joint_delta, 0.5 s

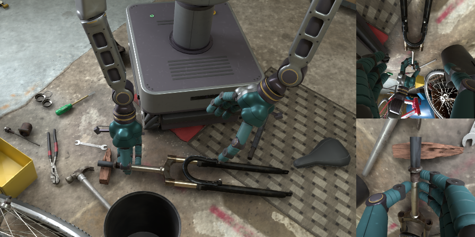R joints 57 117 14 51 25 -15 97, 487 -352 53, 26 0 -97, -94 22 -25, 19, tips 0 -26 232, 37 21 235, 0 21 234, -37 21 234. L joints 7 96 -7 74 43 21 121, 580 -21 324, -9 -46 -88, 98 -19 0, 175, tips 0 103 232, 37 -101 235, 0 -101 234, -37 -101 235. Torso joints 22. Camera 1372 -421 1402, -62 18 -76, 20 98 7

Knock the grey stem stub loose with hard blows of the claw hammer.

R481503470487474514564485t500517494i500488496m500490496r500491496 L500505499494500502501501t500500500i500500500m500500500r500500500 T504
